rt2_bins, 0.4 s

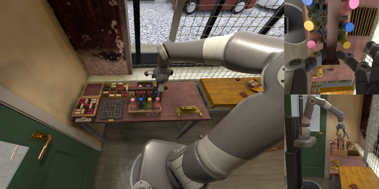R 502 144 1119, 10 2 -100, 97 21 10, 22, tips 0 -24 175, 30 95 176, 0 21 178, -30 94 176. Base. Camera 13 169 1663, 59 11 -80, 18 -98 0

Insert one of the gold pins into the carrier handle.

0 129 107 165 128 128 128 208 128 125 129 128 144 119 128 133 128 128 144 119 128 128 128
